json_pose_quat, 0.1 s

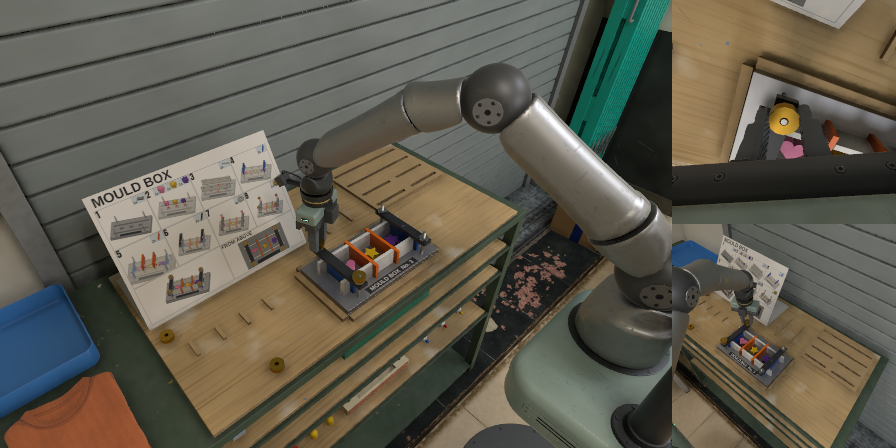R 603 244 104, 1 1 -100, 43 -90 0, 27. Camera -16 710 807, 59 -49 -64, -64 -76 0
{"arm": {"position": [0.603, 0.244, 0.104], "rotation": [0.002, -0.975, -0.220, -0.003], "gripper": 0.027}}

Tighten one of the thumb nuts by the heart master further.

{"arm": {"position": [0.601, 0.243, 0.104], "rotation": [0.002, -1.000, 0.018, 0.002], "gripper": 0.021}}
